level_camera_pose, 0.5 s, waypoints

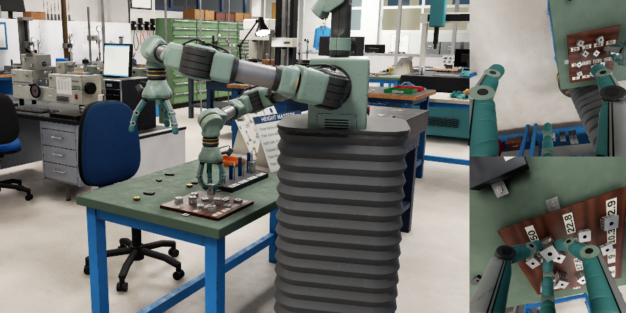R -84 535 1930, 0 100 0, 15 0 -99, 25, tips 0 -18 146, 18 10 146, -19 11 146. L -240 280 1691, 0 100 0, 22 0 97, 142, tips 0 82 147, 71 -41 147, -71 -41 147. Base. Camera 582, 0 22 98, 100 -1 0
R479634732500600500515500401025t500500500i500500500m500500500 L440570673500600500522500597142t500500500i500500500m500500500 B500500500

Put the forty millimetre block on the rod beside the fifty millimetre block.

R480612734500600500515500401009t500510496i487494494m513492494
